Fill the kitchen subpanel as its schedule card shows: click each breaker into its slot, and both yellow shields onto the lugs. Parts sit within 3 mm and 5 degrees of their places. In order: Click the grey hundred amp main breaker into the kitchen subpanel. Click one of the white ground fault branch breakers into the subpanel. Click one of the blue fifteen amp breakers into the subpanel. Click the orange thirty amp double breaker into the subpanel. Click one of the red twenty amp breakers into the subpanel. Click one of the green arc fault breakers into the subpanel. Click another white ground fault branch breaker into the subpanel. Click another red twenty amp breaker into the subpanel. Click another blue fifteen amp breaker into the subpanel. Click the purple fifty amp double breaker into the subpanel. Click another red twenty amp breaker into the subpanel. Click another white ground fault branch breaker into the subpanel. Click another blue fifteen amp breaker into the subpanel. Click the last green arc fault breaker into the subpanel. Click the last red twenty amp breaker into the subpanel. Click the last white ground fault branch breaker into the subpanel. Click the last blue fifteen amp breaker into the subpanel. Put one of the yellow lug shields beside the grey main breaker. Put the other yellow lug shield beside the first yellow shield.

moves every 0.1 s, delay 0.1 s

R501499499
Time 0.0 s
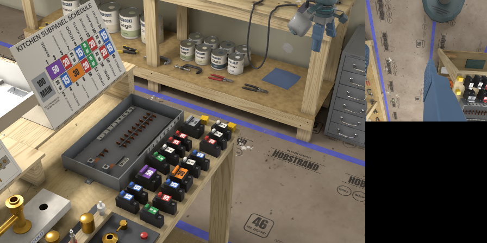C538 R626730641500600499432500427090e662591594

B501502501
B505508503
B510517506
B516527510
B521535513
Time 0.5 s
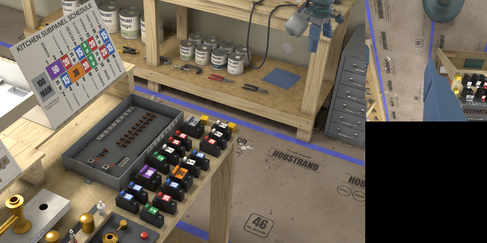C538 R621730640500600499433499426090e658591593

B525542516
B529549518
B532554520
R500498498 B534559522
B535562523
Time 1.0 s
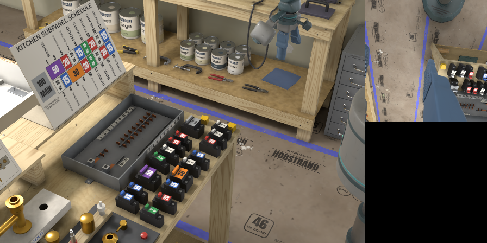C538 R588730626500600499437500422090e631591583

B536563524
B537563524
B536562523
B535560522
B532556521
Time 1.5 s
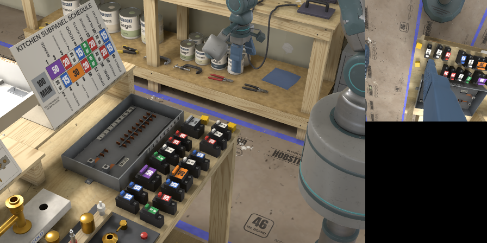C538 R547730604500600499444500417090e593591565

B530551519
B526544517
B522537514
B517530511
B513521508
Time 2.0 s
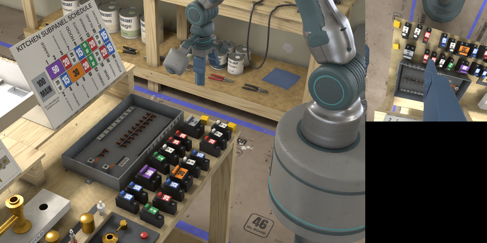C538 R518730586501600500449500414090e565591549

B507512505
hold
hold
hold
hold
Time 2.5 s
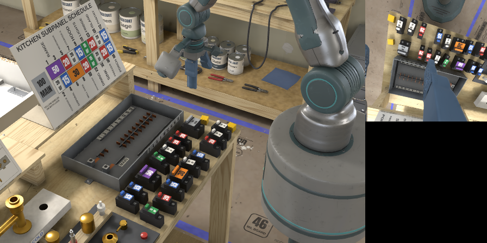C538 R513730583500600500450500413090e558591545

hold
hold
hold
hold
R501500499
R501505499e498508501
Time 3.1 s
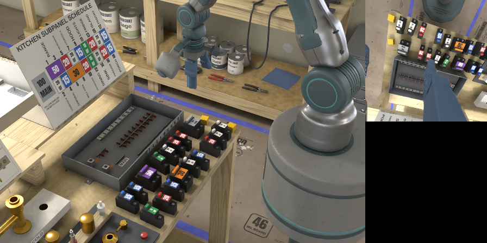C538 R513730583500600499450500413090e558591545

R501513499e498515501
R501520499e498522501
R500525499e496525503
R500525499e496525503
R501522499e498523502
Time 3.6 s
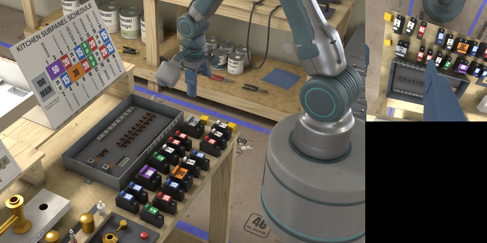C538 R513739583500600499450500413090e558599546

R501519499e499522501
R501519499e499522501
R501520499e499522501
R501521499e498523501
R501520499e499523501
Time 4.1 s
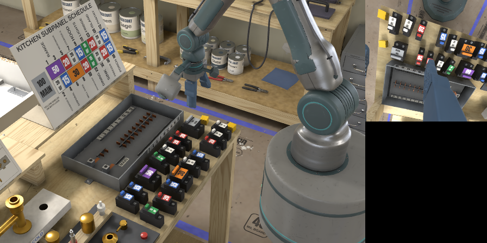C538 R513751583500600499450500413090e557610546

R501520499e499523500
R501519499e500523500
R501516499e501521499
R500509499e501515498
hold
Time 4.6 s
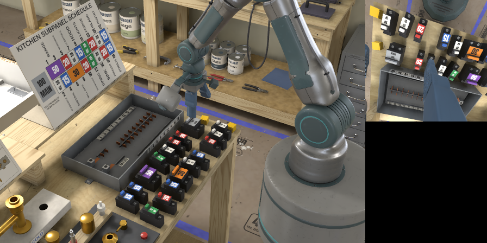C538 R513761583500600499450500413090e558621545

hold
hold
hold
hold
R502499503500495500467
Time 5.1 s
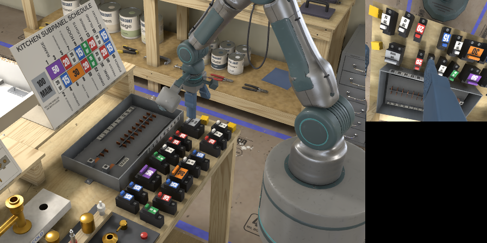C538 R512761583500600499450500413090e558622545

R504499508500488500500
R505498514500478500500
R506498517500468500500
R507499522500458500500
R507500525501452500500
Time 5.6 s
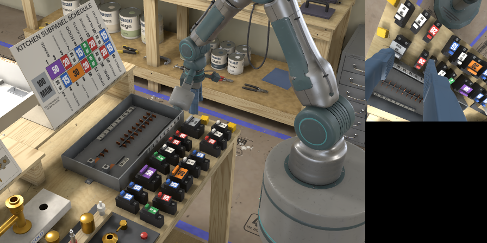C538 R514760589500600499485499401057e559623547

R508501528501449500500
R508503528501448500500
R508510526500451500500
R507518524501456499500
R506527519501467499500
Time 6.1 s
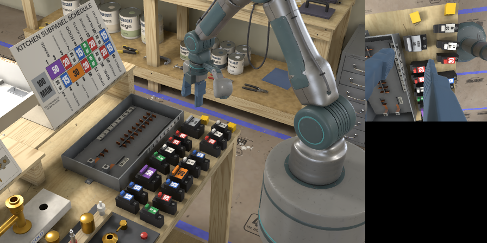C538 R518764603500600499566499425057e560627556

R504533514501478500500
R503536508501489500500
R502534504501496500500
R501526500501499500500
R501516499
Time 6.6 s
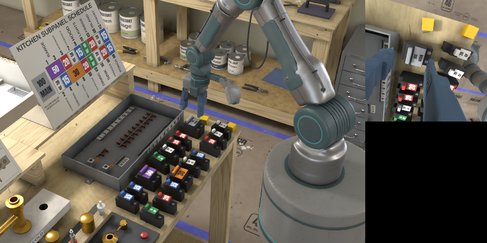C538 R519781609500600499585499447057e554637567

R501507499
hold
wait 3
R500498498
R500497497
hold
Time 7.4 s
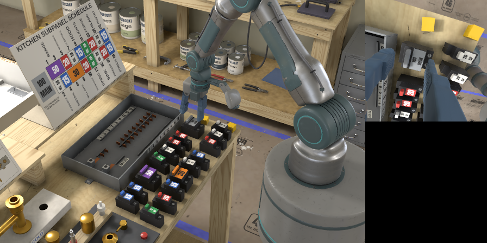C538 R519784609500600500585500447057e552640569

R501498498
hold
hold
R499505499500500500497
R498511499
R498518499
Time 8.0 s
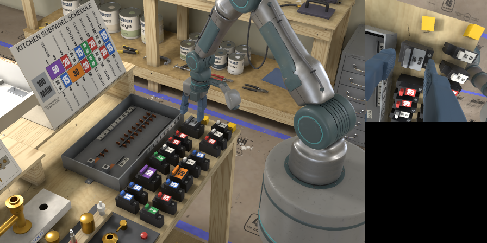C538 R519785609500600500585500447054e552640569

R499518499
R499515500
R499509500
R499504500
R500501499
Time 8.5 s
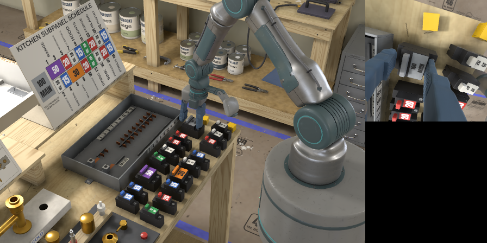C538 R518793610500600500585500447054e549646572

hold
R501499498500501500488
hold
hold
hold
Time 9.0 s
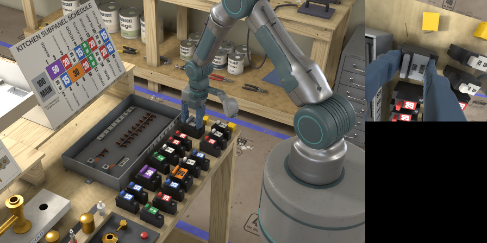C538 R518793610500600500584500446046e549646573

R500498499
R500498499500500500495
hold
hold
R500492499
R500483498
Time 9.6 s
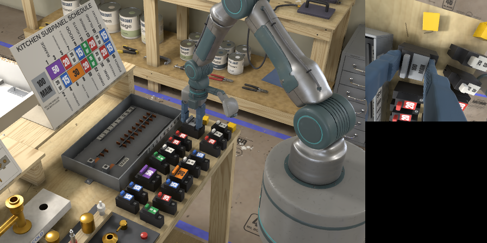C538 R518793610500600500584499446045e549646573

R497468497
R492458494
R480456489
R469462483500499500500
R455476476
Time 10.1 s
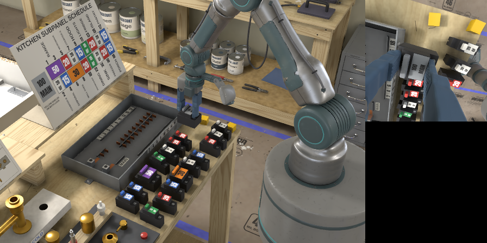C538 R513776607500600500584500446045e552637565

R446490472500498501500
R442498469
R441499469
R442498468500499501500
R442499468
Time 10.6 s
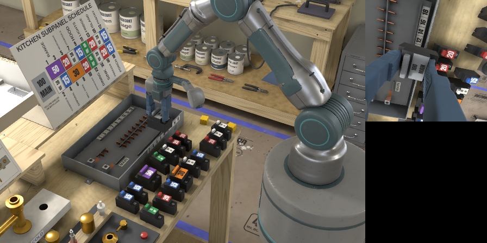C538 R485773593501600500585499448045e540639555

R442501469500499501500
R442503469500499501500
R444507471
R448511473500499502490
R459516478
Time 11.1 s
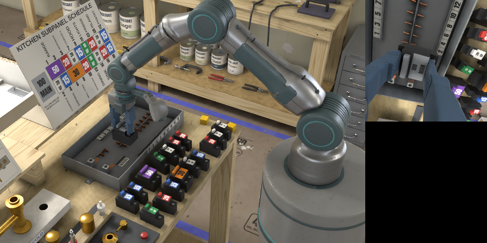C538 R455775578501600500586499449045e525651547

R470518484
R484517491
R493513497
R499506500
R501501501
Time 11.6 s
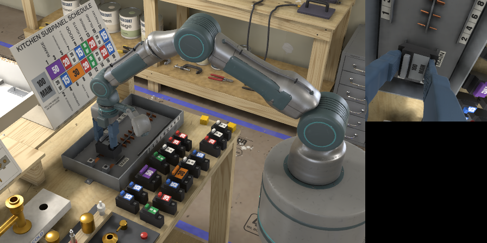C538 R444784572500600500587500450045e516662543

hold
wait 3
R502498501
hold
R502498501
hold
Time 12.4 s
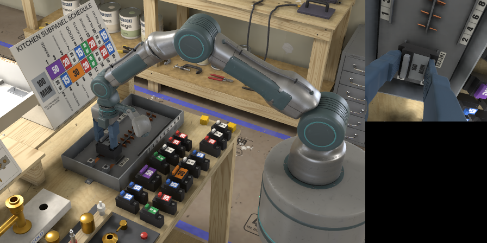C538 R444784573500600500587500450045e515663544

hold
R503500500
R504502499
R503505499
R502507500
R501509500
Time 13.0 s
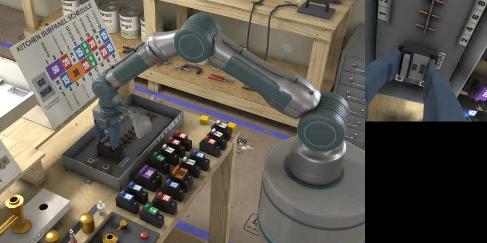C538 R444786573500600500587500450045e515663544

R501509500
R501510500
R502510500
R502513500
R502514500
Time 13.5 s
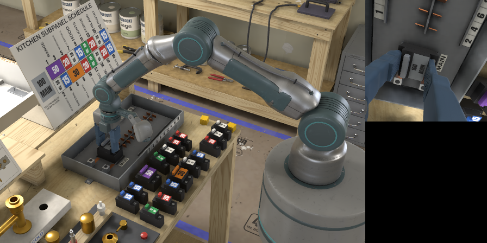C538 R444789573499600500587501450045e514666545

R502513500
R502510500
R502503500
R502496500
R502495500
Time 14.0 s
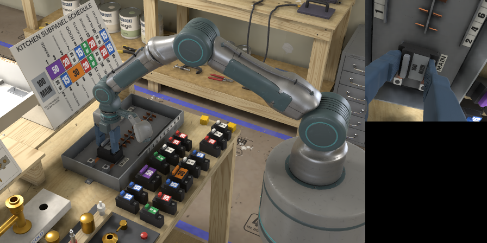C538 R444789573499600500587501450045e514666544

hold
hold
R502495500500500499512
hold
hold
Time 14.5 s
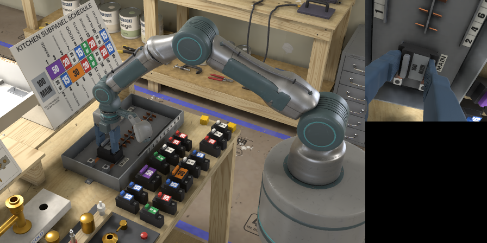C538 R444789573500600500587500450046e514665544

hold
hold
hold
R502499500
R502498499
R503493499
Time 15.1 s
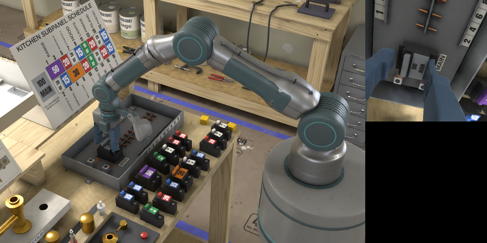C538 R445788573500600500587500450057e514665544

R502487499
R508479500
R518472499
R533470499500501500497
R550477498500502500500
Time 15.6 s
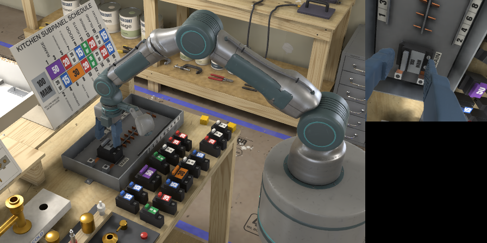C538 R448781572500600500587500450057e518658543

R562488498
R566495498499502500500
R565500498499502499500
R563504498500502499500
R555509498500502499500
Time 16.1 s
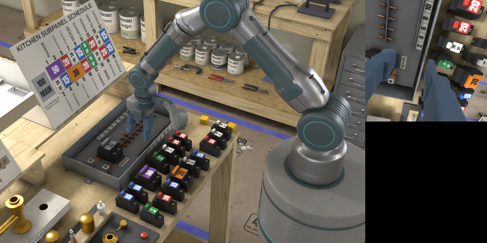C538 R477775571499600500585501447054e533639543

R544514498
R530516498
R516515499
R507510499
hold
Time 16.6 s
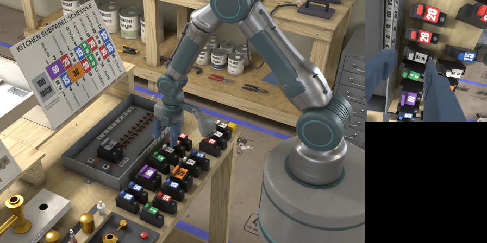C538 R496782570499600500584500446054e538635546

hold
hold
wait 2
R500499499
hold
R500499499
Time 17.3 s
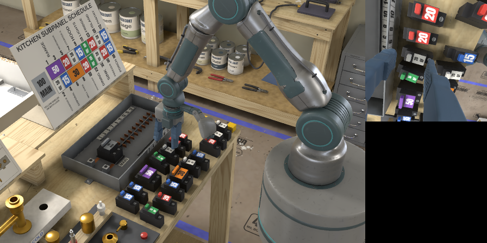C538 R496783570500600500584500446054e538636546

hold
hold
R501505499500501500500
R502512499500502500500
R501518499
R501520500
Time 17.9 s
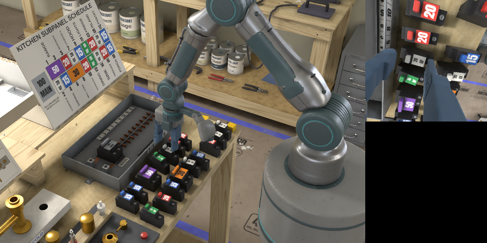C538 R496787570500600500583500444054e536638547

R499516501
R500511501
R500504500
hold
hold
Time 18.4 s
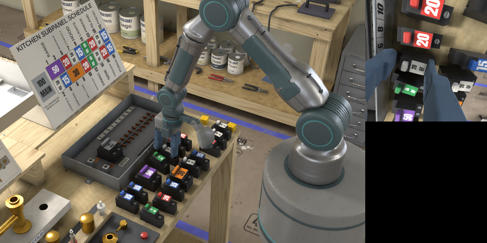C538 R496793570500600500583500444054e532643549

R500499500500500500488
hold
hold
hold
hold
R501499499500500500496
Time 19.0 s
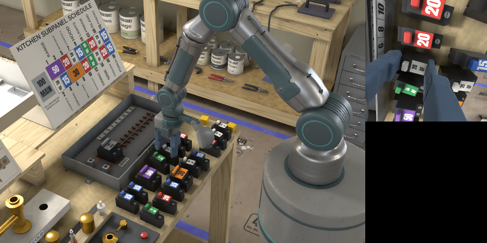C538 R496793570500600500583500444045e532643549

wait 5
R502499499
hold
hold
hold
R501492500
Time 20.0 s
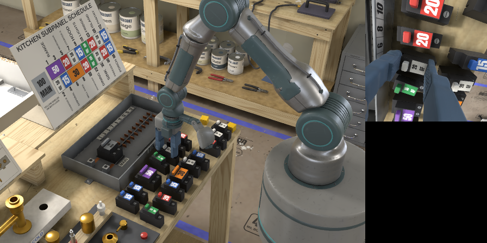C538 R496793570500600500583500444045e532643549

R500483500
R499469500
R497460500
R488458503
R477464508500499500500
